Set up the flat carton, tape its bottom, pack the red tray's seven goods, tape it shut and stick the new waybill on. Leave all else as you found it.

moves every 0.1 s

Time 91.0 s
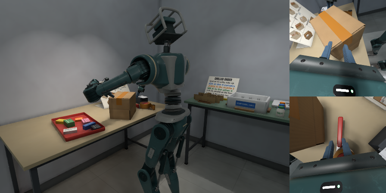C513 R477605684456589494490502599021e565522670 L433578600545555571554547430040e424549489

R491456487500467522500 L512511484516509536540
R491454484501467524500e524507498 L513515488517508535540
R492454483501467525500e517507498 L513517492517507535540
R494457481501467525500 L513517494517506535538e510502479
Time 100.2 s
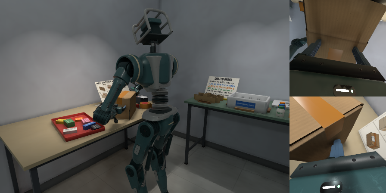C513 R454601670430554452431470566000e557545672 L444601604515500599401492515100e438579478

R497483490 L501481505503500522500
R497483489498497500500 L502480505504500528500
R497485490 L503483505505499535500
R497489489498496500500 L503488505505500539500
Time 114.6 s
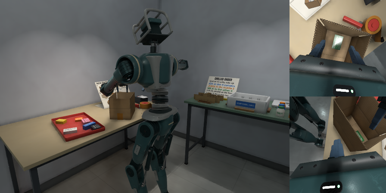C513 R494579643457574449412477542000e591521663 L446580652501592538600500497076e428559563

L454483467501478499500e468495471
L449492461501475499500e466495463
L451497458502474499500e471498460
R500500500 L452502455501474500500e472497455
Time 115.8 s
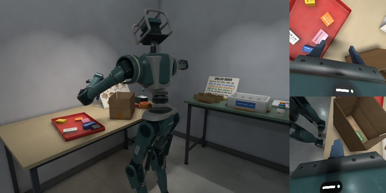C513 R494579643457574449412478542000e591521663 L391590595469593521548496588076e406561511

L468522446499474500500
L469521445499473500500
L470520445499473500500
L471521445499473500500
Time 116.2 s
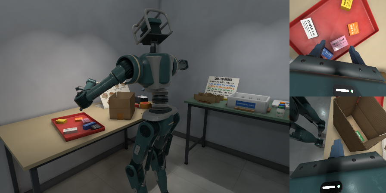C513 R494579643457574449412478542000e591521663 L377600572464593506510497599076e409560495

L471521445498473500500
L473520445498474500500
L476518447499476501500
L482514458499482501500
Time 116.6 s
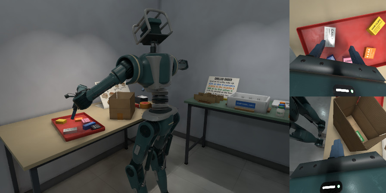C513 R494579643457574449412478542000e591521663 L366609549464593491472499596076e411558483

L488509472499488500500
L494504487499494500500
hold
hold
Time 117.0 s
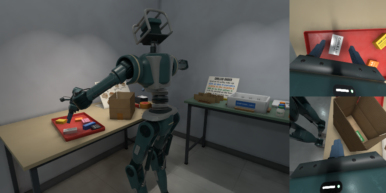C513 R494579643457574449412478542000e591521663 L362611541466593485461500592076e412557481

hold
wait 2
L502511500500501500500
L503523500
L503536500500502500500
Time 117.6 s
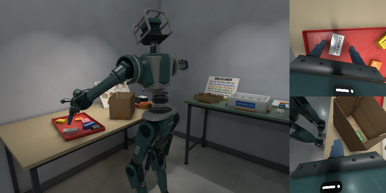C513 R494579643457574449412478542000e591521663 L363616541466593486462500592076e413558481

L502541501
L502534500
L501522500
L500510500
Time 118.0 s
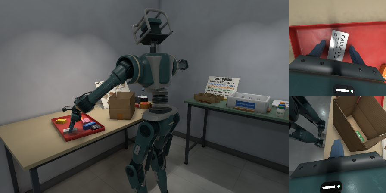C513 R494579643457574449412478542000e591521663 L363630542465593486463500593076e416563483

hold
L500500500
hold
L500500500500501500463
hold
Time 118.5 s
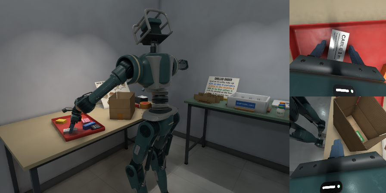C513 R494579643457574449412478542000e591521663 L363630542465593486464500593068e416564483

L500500500500500500500
hold
hold
hold
hold
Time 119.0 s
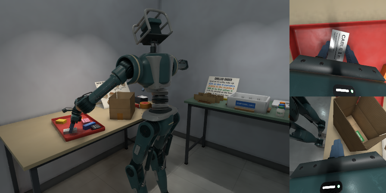C513 R494579643457574449412478542000e591521663 L363630542465593486463500593048e416564483

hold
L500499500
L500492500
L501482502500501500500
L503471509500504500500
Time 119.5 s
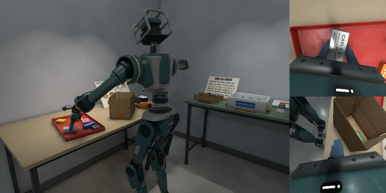C513 R494579643457574449412478542000e591521663 L364625542465593487465500594048e415562482

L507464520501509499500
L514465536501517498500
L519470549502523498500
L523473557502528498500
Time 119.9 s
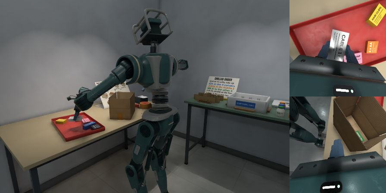C513 R494579643457574449412478542000e591521663 L370611559465594499491498600048e412560486

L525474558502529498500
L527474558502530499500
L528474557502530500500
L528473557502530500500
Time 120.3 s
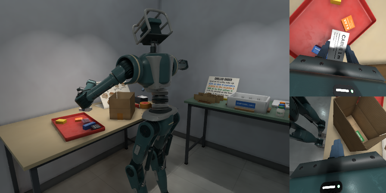C513 R494579643457574449412478542000e591521663 L383600583469594516535496593049e408561498

L527472557502529499500
L527472555501528499500
L529472554501527500500
L531472554500526501500
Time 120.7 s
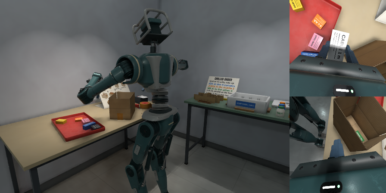C513 R494579643457574449412478542000e591521663 L395588606478593528570495571048e405560516

L533473553500526500500
L536475551500525500500
L540478549500524501500
L544482547500524501500e512491547
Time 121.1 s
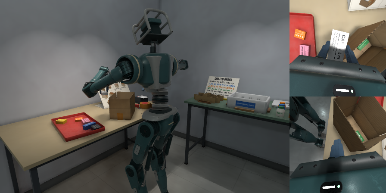C513 R494579643457574449412478542000e591521663 L412577628488593534591497541048e406554537

L547487545500523501500
L551493543500522501500
L553496540501521501500
L555500536501521501500
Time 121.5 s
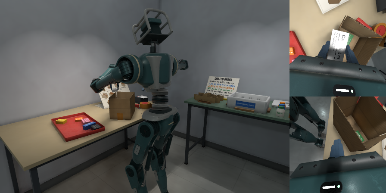C513 R494579643457574449412478542000e591521663 L434575645498593536600498509048e414550555

L554502532502519501500
L543502524502514501500
L528502515501509501500
L513501507501505501500
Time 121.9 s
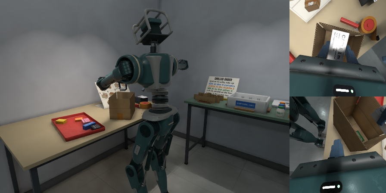C513 R494579643457574449412478542000e591521663 L450576654504593537600500490048e422548566

L504500502
hold
hold
L500511500
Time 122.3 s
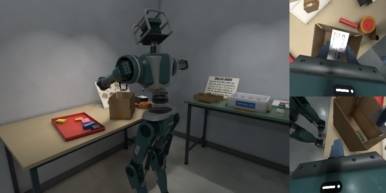C513 R494579643457574449412478542000e591521663 L451576654504593538599500490048e423548566

L500524500e504514495
L500543500e507522492
L500556500e508525490
L500564500e510526489
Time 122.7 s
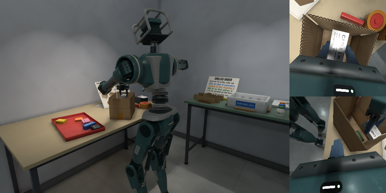C513 R494579643457574449412478542000e591521663 L451596654504593537599500490048e425556563

L500563499
L500554499
L500543499
L500528500
